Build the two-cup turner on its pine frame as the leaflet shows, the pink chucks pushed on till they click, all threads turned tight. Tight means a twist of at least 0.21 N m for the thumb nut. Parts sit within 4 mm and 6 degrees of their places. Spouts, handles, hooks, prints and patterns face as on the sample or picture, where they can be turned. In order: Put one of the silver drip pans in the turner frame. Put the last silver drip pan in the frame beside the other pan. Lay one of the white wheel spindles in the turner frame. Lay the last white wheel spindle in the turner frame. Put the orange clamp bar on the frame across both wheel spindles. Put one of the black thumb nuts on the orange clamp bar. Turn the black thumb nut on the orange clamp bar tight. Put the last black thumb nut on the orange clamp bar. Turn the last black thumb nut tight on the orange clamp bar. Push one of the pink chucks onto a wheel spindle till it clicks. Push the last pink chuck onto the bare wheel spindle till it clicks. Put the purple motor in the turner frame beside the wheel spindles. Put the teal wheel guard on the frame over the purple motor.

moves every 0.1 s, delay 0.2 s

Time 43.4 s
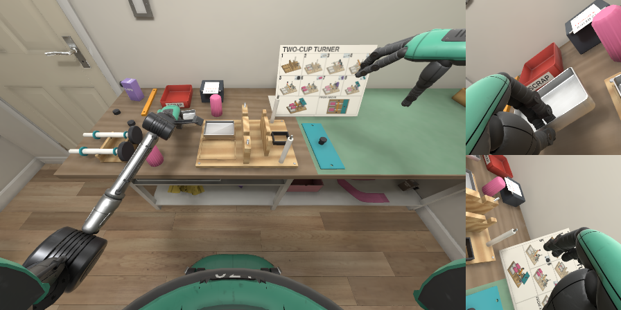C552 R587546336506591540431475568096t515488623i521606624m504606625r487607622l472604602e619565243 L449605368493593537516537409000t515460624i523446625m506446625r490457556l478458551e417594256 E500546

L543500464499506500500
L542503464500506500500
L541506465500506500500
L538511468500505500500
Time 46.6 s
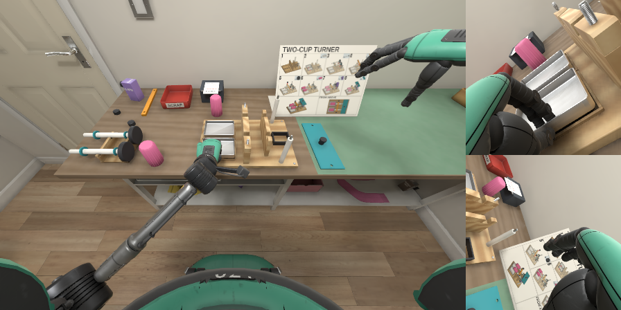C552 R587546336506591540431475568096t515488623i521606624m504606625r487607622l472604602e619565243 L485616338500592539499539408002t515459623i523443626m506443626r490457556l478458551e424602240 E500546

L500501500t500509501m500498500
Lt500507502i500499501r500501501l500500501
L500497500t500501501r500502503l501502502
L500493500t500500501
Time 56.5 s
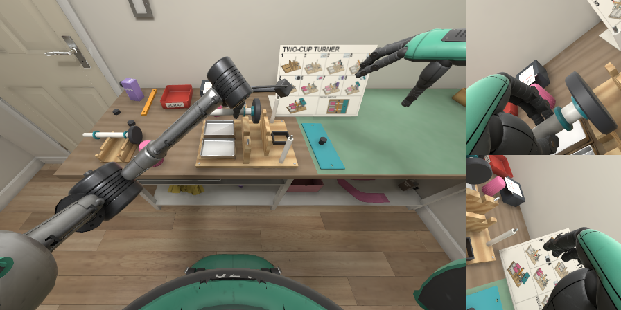C552 R587546336507591540431475568096t515488623i521606624m504606625r487607622l472604602e619564243 L505575351500597525500525403015t516469624i523438625m507439626r490457556l478458551e434577285 E500546

L535532499
L522532498t501481493m499511494
L508525499
L501514499
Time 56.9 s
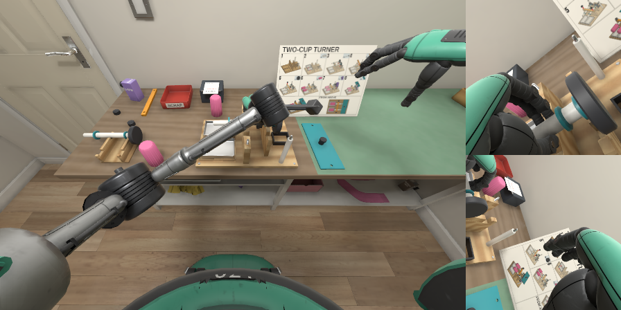C552 R587546336506591540431475568096t515488623i521606624m504606625r487607622l472604602e619565243 L522587351499597525500525403015t516469624i523438625m507439626r490457556l478458551e447577286 E500546

L498505499
hold
hold
L500500500
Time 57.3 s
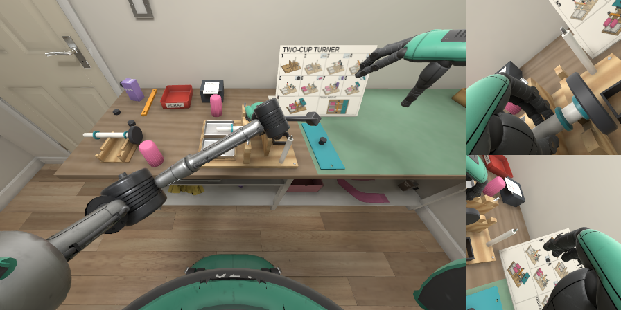C552 R587546336506591540431475568096t515488623i521606624m504606625r487607622l472604602e619565243 L523592350500597526500526403015t516469624i523438625m507439625r490457556l478458551e448580284 E500546

L499501500500501500500
L499503500499503498500
L499504500499504497500
L498505501
L499505500
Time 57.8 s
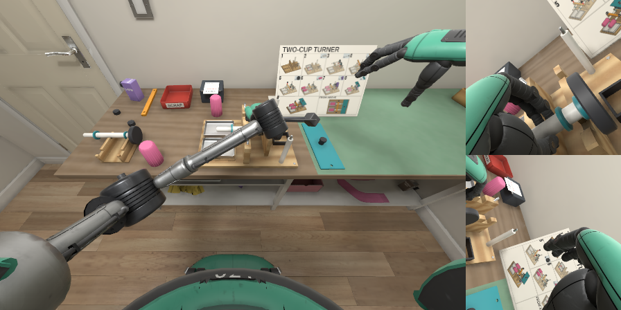C552 R587546336506591540431475568096t515488623i521606624m504606625r487607622l472604602e619565243 L523593350501597525498525403015t516469624i523438625m507439625r490457556l478458551e447580283 E500546

L500505500
L500505500
L500505500
L500506499
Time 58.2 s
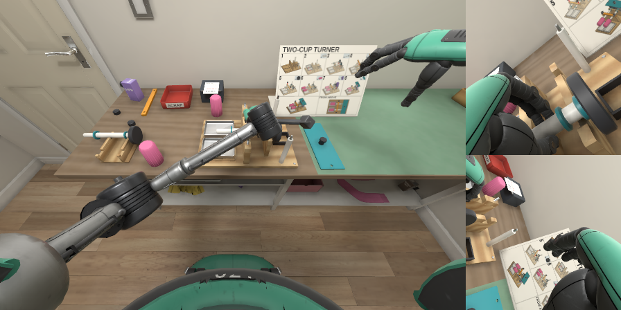C552 R587546336506591540431475568096t515488623i521606624m504606625r487607622l472604602e619565243 L523595350503597525497525403015t516469624i523438625m507439625r490457556l478458551e445581282 E500546

L500505499
L499505500
L499505500
L500505500
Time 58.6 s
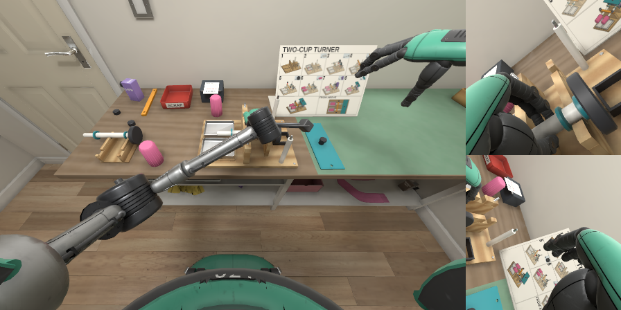C552 R587546336506591540431475568096t515488623i521606624m504606625r487607622l472604602e619565243 L523598350503597524497525403015t516469624i523438625m507439625r490457556l478458551e445582282 E500546

L500505500
L500505500
hold
L500501499
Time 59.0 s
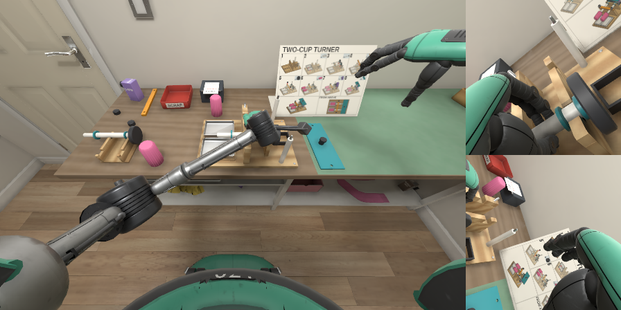C552 R587546336506591540431475568096t515488623i521606624m504606625r487607622l472604602e619565243 L523600350503597525497525403015t516469624i523438625m507439625r490457556l478458551e445583281 E500546

hold
hold
L500502500t500489497i500505499m499506498
Lt500499500i500501500m500501500
Lt500501500i500499500m500499500
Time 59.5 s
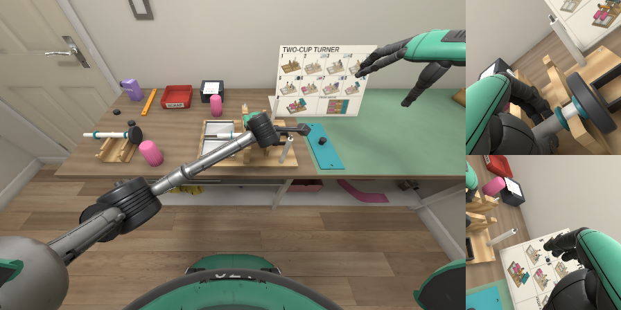C552 R587546336506591540431475568096t515488623i521606624m504606625r487607622l472604602e619565243 L523601350503597525497525403015t516469624i523438625m507439625r490457556l478458551e445583281 E500546

Lt500502500i500499500m500499500
Lt500502500i500498500m500498500
Lt500503500i500497500m500497500
Lt500505500i500494500m500493500r500501502l500501501
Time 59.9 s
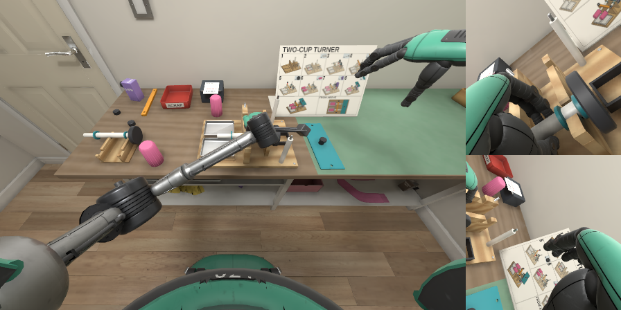C552 R587546336506591540431475568096t515488623i521606624m504606625r487607622l472604602e619565243 L523601350503597525497525403019t515471624i524437625m506437625r490457556l478458551e445583281 E500546

Lt500505500r500502506l501502505
Li500496500r500501505l500502503
Lr500501503l501502506
L500497500m500499500r500500502
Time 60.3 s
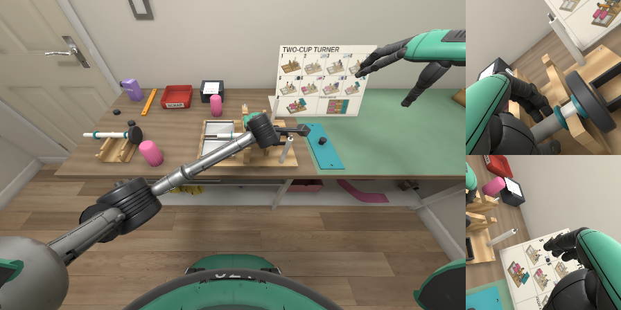C552 R587546336506591540431475568096t515488623i521606624m504606625r487607622l472604602e619565243 L523601350503597525497525403029t515475624i524431625m506431625r490459559l478460554e445583281 E500546

L500493499r500500502e498496504
L500487499r500500502l500500502
L500480500r500500502
L500477500500501500500r500500502l500500501
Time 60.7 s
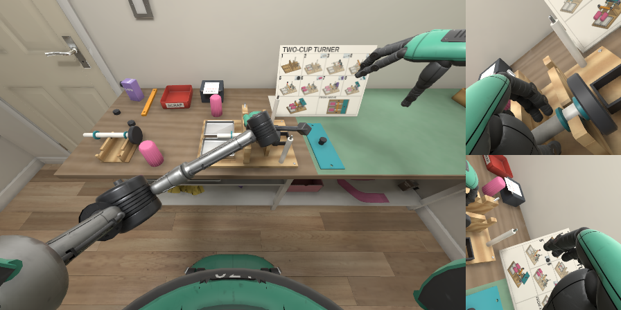C552 R587546336506591540431475568096t515488623i521606624m504606625r487607622l472604602e619565243 L523599350503597525497525403031t515476624i524430625m506430625r490459563l479461558e444583281 E500546

L500481500r500500502
L500488500
Lr500501501
Lr500501501
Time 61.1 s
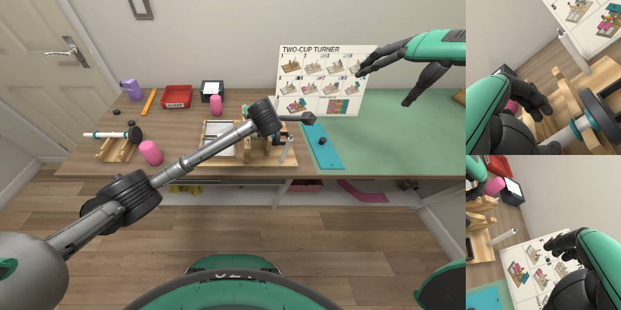C552 R587546336506591540431475568096t515488623i521606624m504606625r487607622l472604602e619565243 L523592350504597525496525403032t515476624i524430625m506430625r490459565l478461559e445580284 E500546

hold
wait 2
L496495500t500503500i500497500m500498500
L489490501m500497500
L474488503
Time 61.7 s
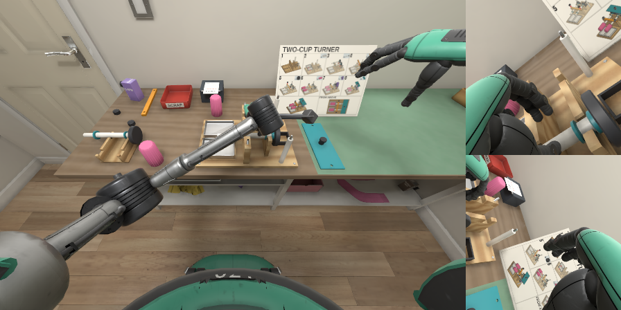C552 R587546336506591540431475568096t515488623i521606624m504606625r487607622l472604602e619565243 L523591350504597525496525403032t515476624i524430625m506430625r490460566l478461559e445580284 E500546

L460489504500499500500
L449492505e460501494
L445495505e456500491
L443497505e455500488
